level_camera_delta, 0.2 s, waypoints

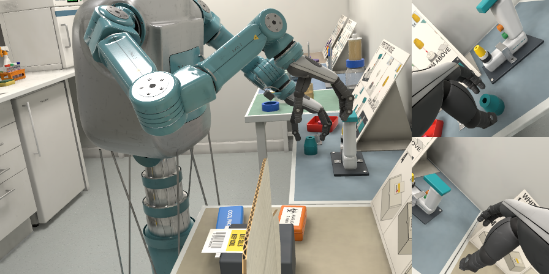R 222 258 936, 0 100 0, 99 0 -15, 80, tips 15 -1 125, 24 94 126, 7 94 126. L 259 398 1228, 0 100 0, -98 0 18, 52, tips 15 -13 124, 24 -80 125, 6 -81 125. Base. Camera 450, -3 29 96, 99 11 0

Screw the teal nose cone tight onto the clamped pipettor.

R500500500500500500499t500501500i500500500m500500500 L500527500500499500491t500494500i500505500m500504500 B500501500
